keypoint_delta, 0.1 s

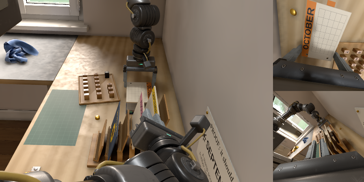R 48 356 446, -13 15 98, 85 53 3, 16. L 33 533 882, -1 100 1, -100 -1 -1, 104. Base. Camera 602, 2 54 84, 100 -4 0

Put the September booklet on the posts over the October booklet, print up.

R506533507509506502515495501 L502512505515501500487500499 B500500500
